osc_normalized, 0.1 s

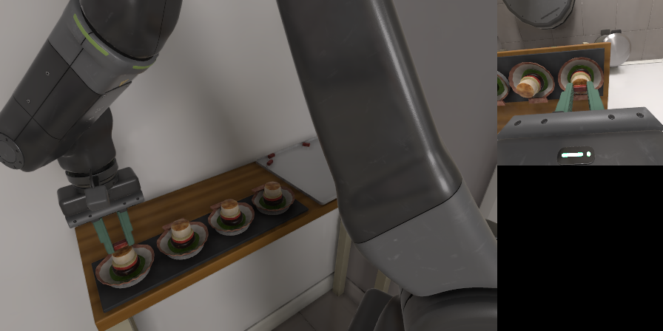R 533 101 84, 0 0 -100, 34 94 0, 23. Base. Camera 104 265 443, 54 -68 -49, -80 -60 -6

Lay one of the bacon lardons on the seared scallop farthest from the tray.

[-0.001, 0.000, -0.011, 0.000, 0.000, 0.000, 0.60, 0.000, 0.000, 0.000]
